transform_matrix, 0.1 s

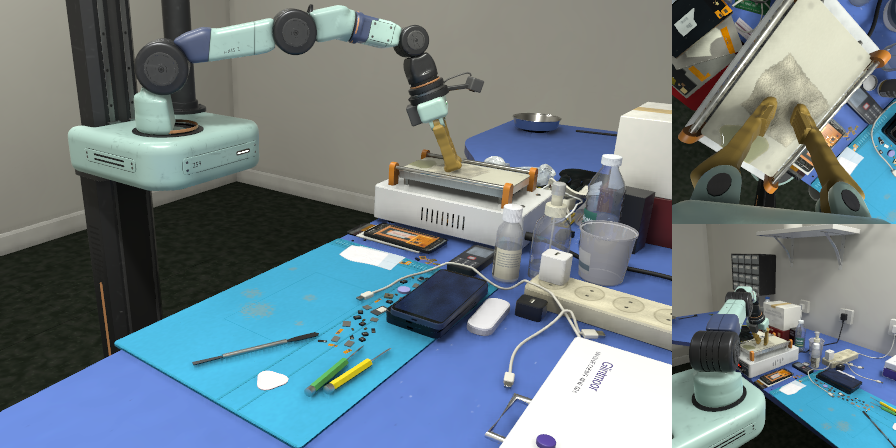R 427 337 121, 34 17 -92, 43 -90 -1, 19. Camera 893 -691 407, -54 77 -35, 82 58 2
matrix: 0.837 0.426 0.344 0.427 0.390 -0.905 0.173 0.337 0.385 -0.010 -0.923 0.121; gripper: 0.019

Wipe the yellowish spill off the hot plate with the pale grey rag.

matrix: 0.837 0.426 0.344 0.426 0.390 -0.905 0.172 0.337 0.385 -0.010 -0.923 0.118; gripper: 0.009
